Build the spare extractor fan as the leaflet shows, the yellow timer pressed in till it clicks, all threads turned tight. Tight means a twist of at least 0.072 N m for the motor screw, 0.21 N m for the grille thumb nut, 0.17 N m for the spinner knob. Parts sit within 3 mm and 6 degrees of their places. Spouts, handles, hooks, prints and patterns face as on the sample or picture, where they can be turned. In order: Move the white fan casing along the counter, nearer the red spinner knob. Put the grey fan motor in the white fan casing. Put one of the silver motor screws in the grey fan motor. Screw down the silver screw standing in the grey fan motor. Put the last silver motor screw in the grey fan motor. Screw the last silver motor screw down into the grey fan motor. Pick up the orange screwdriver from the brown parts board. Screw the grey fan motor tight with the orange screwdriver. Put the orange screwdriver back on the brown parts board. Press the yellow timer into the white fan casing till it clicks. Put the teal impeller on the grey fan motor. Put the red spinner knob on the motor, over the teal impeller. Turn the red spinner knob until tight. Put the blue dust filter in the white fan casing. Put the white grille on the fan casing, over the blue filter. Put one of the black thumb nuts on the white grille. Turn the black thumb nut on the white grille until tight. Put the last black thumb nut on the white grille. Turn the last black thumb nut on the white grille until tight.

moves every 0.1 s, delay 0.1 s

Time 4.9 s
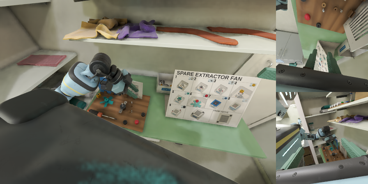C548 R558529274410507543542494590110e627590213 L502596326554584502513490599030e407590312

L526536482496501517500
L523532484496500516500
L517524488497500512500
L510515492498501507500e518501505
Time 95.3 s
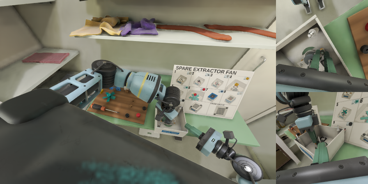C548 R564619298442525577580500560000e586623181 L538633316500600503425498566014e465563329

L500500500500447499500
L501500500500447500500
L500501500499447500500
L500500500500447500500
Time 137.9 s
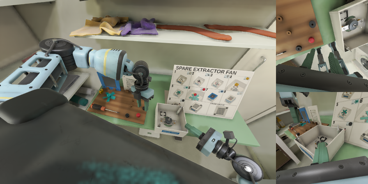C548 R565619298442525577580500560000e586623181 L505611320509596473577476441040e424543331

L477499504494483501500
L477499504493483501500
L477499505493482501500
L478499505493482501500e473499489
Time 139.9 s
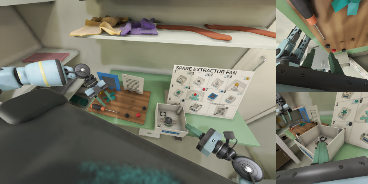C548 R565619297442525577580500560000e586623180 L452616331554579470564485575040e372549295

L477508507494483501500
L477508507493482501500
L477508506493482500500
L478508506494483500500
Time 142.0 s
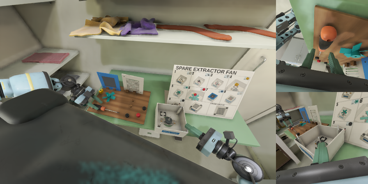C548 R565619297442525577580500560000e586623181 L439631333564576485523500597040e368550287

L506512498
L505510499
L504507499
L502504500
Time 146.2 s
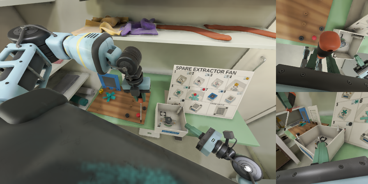C548 R565619298442525578580500560000e586623181 L508591319522597507595481475026e422531330

L524494495512512496500
L524496497513511496500
L523498498514510496500
L522499499515509496500e522492501
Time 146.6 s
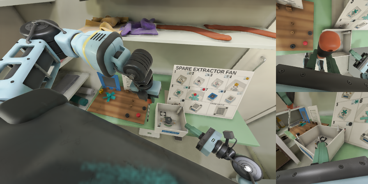C548 R565619298442525578580500560000e586623181 L519589317529593522588483455026e432529331

L522498499515508495500
L522498499515508495500
L522499499516509495500
L522500499516508495500
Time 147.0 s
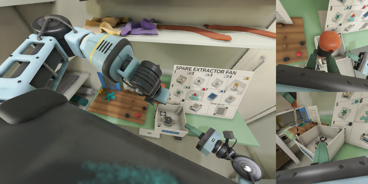C548 R565619298442525578580500560000e586623181 L528589317538585537581489443026e442527331

L521500499515508495500
L519502499513507495500
L514509499510505496500
L509517499506503498500
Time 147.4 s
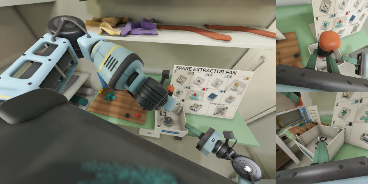C548 R565619298442525578580500560000e586623181 L537589317548572550574498432026e451529331

L504523500503502499500
L501525500
L500519500
L500512500
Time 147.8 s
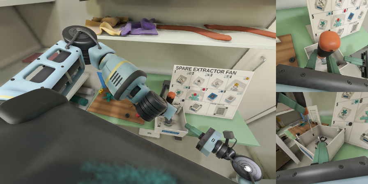C548 R565619298442525578580500560000e586623181 L538599317550570552572500431026e454536332

L499506500
hold
L500500500
hold
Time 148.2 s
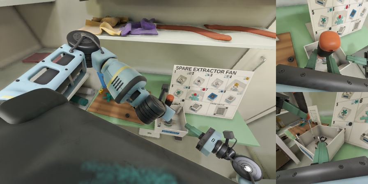C548 R565619298442525578580500560000e586623181 L538602317550570552572500431026e454538332

hold
R500503500 L501502499501500500500
L501505497502500500500
R500504500 L501507497
L501507498501500500500
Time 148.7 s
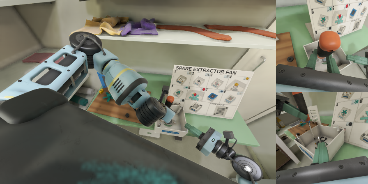C548 R565619298442525578580499560000e586623181 L538604316550569553572501431026e456539332

L500506500501501500500
L500505501501503500500
L500504500500509500500e489497502
L500504501499515500500e480494503
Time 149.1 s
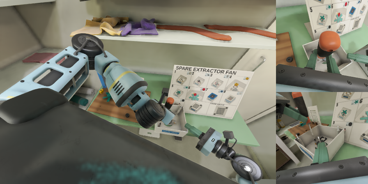C548 R565619298442525578580499560000e586623181 L538604316555568549565502424026e455539333

L501504501499517500500e476494503
L501504501500518500500e477495502
L501504500500518500500e479494501
L500504501500518500500e480495500
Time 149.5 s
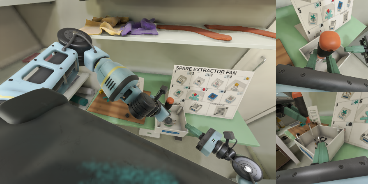C548 R565619298442525578580499560000e586623181 L538604315565568534545502411026e444535333

L501504501500518501500e480498500
L500504501500518501500e481501499
L500504500500518501500e484501499
L500504500501518501500e488499499
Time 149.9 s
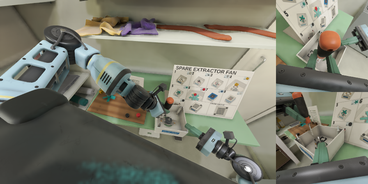C548 R565619298442525578580499560000e586623181 L539605315571568516520502402026e436535333

L500503501501515501500e492497499
L500503501500512500500e496497499
L500503501501507500500
hold
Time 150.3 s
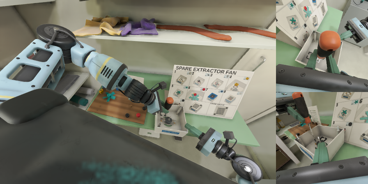C548 R565619298442525578580499560000e586623181 L538605315573568504504502400026e433533332

hold
hold
L501503501500500501500
L501503501500499501500
L501502501500497501500
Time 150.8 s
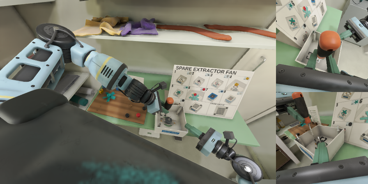C548 R565619298442525578580499560000e586623181 L538605315572569504504502400026e434533332

L500501501500495500500
L500498501500496500500
L500495501500496500500
L501494501500492500500
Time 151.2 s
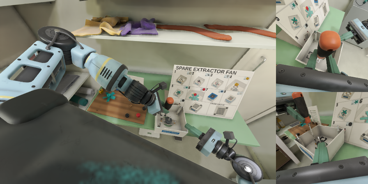C548 R565619298442525578580499560000e586623181 L538604315572569509510502401026e433535332

L501497500500486500500
L500499500500483500500
L500500500500482500500
L500500501500482500500
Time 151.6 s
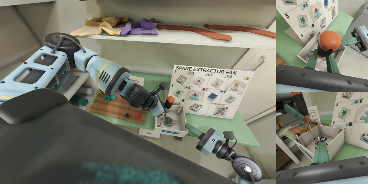C548 R565619298442525578580499560000e586623181 L538603315568569526534502406026e436541333

L501500501500481500500
L501500500500481500500
L500500500500482500500
L500501501500482500500
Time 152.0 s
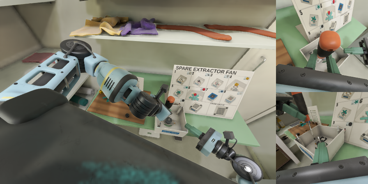C548 R564619298442525578580499560000e586623181 L538603315558568544559502419026e446545334

L500500501500481500500
L500501500500481500500
L500500500500482500500
L500500501500482500500
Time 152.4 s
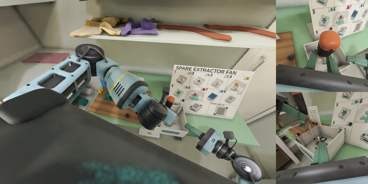C548 R564619298442525578580499560000e586623181 L538602315544568558579501439026e458549332

L500501501500482500500
L500501501500481500500e529494492
L500501500500481500500e531482490
L500500500500482500500e530479489
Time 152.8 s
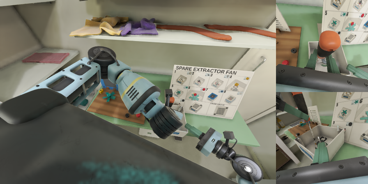C548 R565619298442525578580499560000e586623181 L538603316526568569593500464026e471547329

L500500500500482500500e528480488
L500500501500482501500e526481487
L500500501499482500500e524480486
L500501500499481500500e523481485
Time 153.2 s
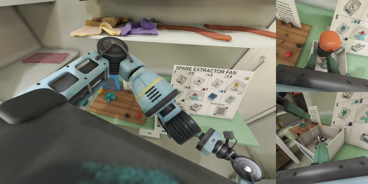C548 R564619298442525578580499560000e586623181 L538602316507568573600500491026e482538323

L500500500500482500500e521483484
L500499500500485500500e517485486
L500501500500489500500e513488489
L500501500500494500500
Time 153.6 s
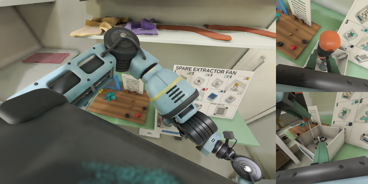C548 R564619298442525578580499560000e586623181 L538602315490568573599499515026e490531317

hold
hold
hold
L500503502
L499505503500501500500
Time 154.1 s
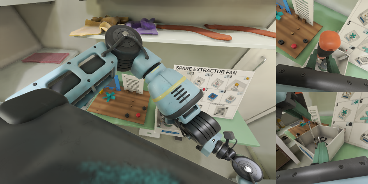C548 R564619298442525578580499560000e586623181 L538603316489568572599499516026e490531317

L499506502
L500506500500502500500
L500505500501506500500
L500504501500511500500
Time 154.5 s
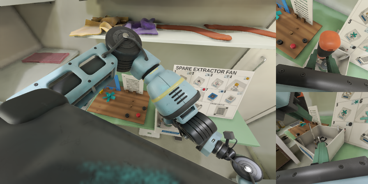C548 R564619298442525578580499560000e586623181 L538604316492567574599499512026e490532317

L500504502500516500500
L500504502500518500500
L500504501500519501500
L500504501500519501500
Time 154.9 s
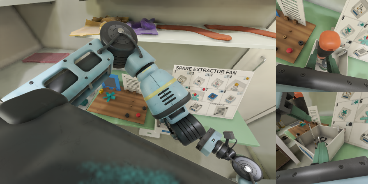C548 R565619298442525578580499560000e586623181 L538604316511567573599499487026e485528320

L500504501500517501500
L500504502500513501500
hold
L500504502500503501500
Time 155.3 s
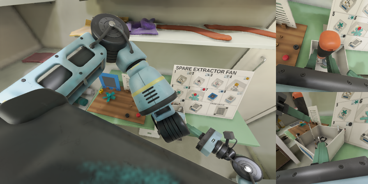C548 R565619298442525578580499560000e586623181 L538604316523567571596498470026e480526322

hold
hold
L500504501500501501500
L500504501500499501500
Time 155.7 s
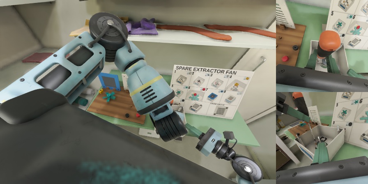C548 R564619298442525578580499560000e586623181 L538604316523567571595499470026e480526322

L500503501500497501500
L500502502499496501500
L500498502499496501500
L501495503
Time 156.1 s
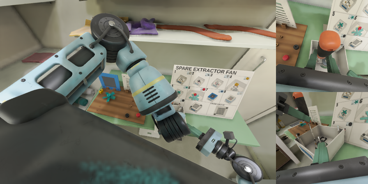C548 R564619298442525578580499560000e586623180 L538604316519568571597499475026e481526321

L507492507
L514493512500499500500
L520495512
L522497509500499500500
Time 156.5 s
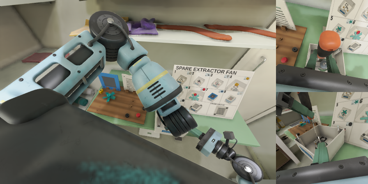C548 R564619298442525578580499560000e586623181 L543601320518568571597500476026e482525320

L524498503
L525499497500499500500
L522500489
L517501483500499499500
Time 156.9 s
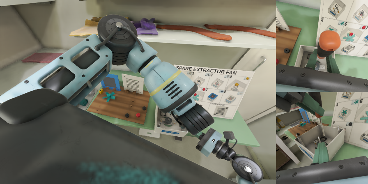C548 R564619298442525578580499560000e586623181 L553600319516568572598500478026e489527316

L512501483
L509501486
L505500492
hold
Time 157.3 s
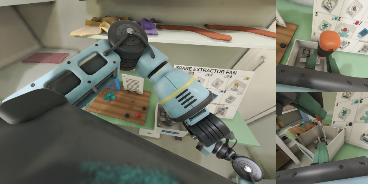C548 R564619298442525578580499560000e586623181 L558600313517567572598499478026e494528313

hold
hold
L500503501
L500505501
L501507500501499500500
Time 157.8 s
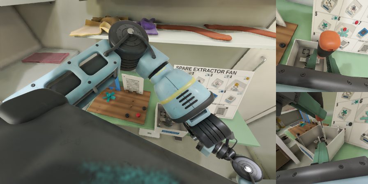C548 R564619298442525578580499560000e586623181 L558601313517567572598499478026e494529313

L501508500
L501508500
L500507501499502500500
L500506501499507501500
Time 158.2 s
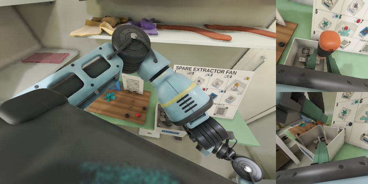C548 R564619298442525578580499560000e586623181 L558603313516567573598499479026e495530313

L500507501499512501500
L500507501499515501500
L500507501499517501500
L500507502499518501500
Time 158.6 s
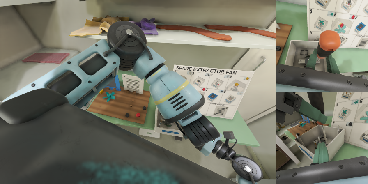C548 R565619298442525578580499560000e586623181 L558604313532566568591500458026e490528316

L500507502499519501500
L501505502500518501500
L500504501501517501500
L500504502501518501500
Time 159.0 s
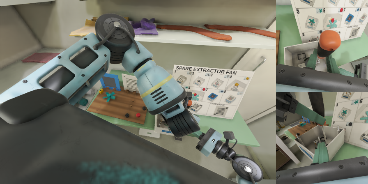C548 R565619298442525578580499560000e586623181 L558604313547567558578500438026e482525320

L500504502500519501500e482494507
L500504501500519502500
L500504501501519502500
L499504501501519502500
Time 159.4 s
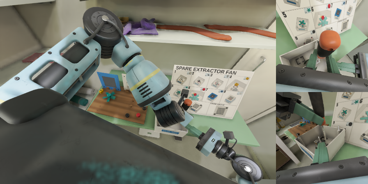C548 R565619298442525578580499560000e586623181 L559604313560567544559500419026e474523324

L499504501501519501500e479503509
L499504501501519501500e478508510
L500504501501519502500e479509509
L500504501501516502500e483509508
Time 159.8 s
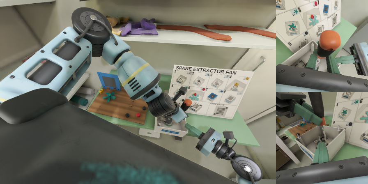C548 R565619298442525578580499560000e586623181 L559604313570567524532500405026e464526328

L499504501502513501500e487507505
Le493504503
L500503501501504502500
hold
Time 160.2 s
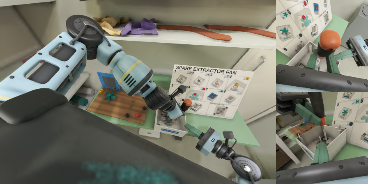C548 R564619298442525578580500560000e586623181 L559604313573566517522501402026e460528330

hold
L499503501501500501500e500503500
L499503501501499501500e499506502
L499502501500497502500e500507502
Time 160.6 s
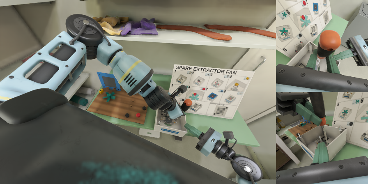C548 R564619298442525578580500560000e586623181 L559605313573567517522502402026e460529330

L499501501500495502500e501507501
L499497501500496501500
L499490501500498501500
L499478501
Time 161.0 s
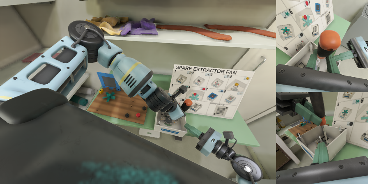C548 R564619298442525577580500560000e586623181 L558603313571567521527502404026e459529330

L500469501
L500467502499499500500
L499469503497497500500
L496479505494494500500
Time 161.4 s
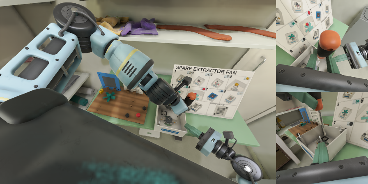C548 R564619298442525577580500560000e586623181 L558590313570568522529501404026e456517327

L492490508490491499500
L490498511488489498500e485502503
L489502512487488498500
L489503511486487499500
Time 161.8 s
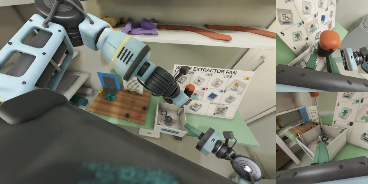C548 R564619298442525577580500560000e586623181 L554586317569569521542485410026e450517328

L489503511486487499500
L490503511486487499500
L490503511486487498500
L489502511486487498500
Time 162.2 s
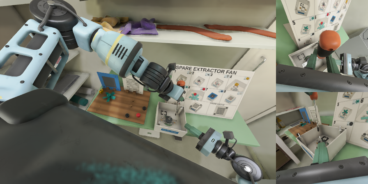C548 R564619298442525577580500560000e586623181 L549587322567572519558466426026e443520329

L489503511486488498500
L489503511487488499500
L489503511487487499500
L488503511486487499500e486504500
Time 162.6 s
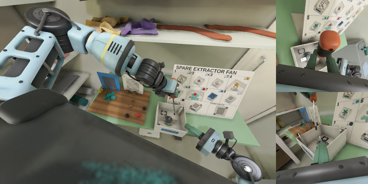C548 R564619298442525577580500560000e586623181 L544588326566573516569450447026e436524330

L487503511486488499500e483504500
L485503510486488499500e482505499
L483504510485488499500e480506499
L480504510485488499500e478507498
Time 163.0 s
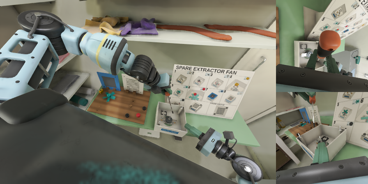C548 R564619298442525577580500560000e586623181 L536589331565575512575439476026e428526330

L477506509485488500500e476508497
L476504509485489500500e474507495
L475506509485489500500e474510495
L474507509485489500500e474510494
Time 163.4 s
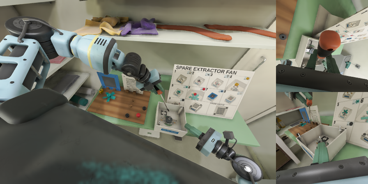C548 R564619298442525577580500560000e586623181 L527592335564576506576436501026e417530328

L473506508485489500500e475511493
L472505508485489500500e473511491
L470509507485489500500e472511489
L467509506485489501500
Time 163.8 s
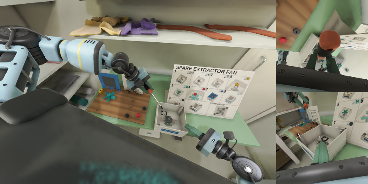C548 R564619297442525577580500560000e586623180 L514594337564576499573439529026e405534323

L464511504485489502500
L461513503485489502500
L458513502485489502500
L456515501485489503500
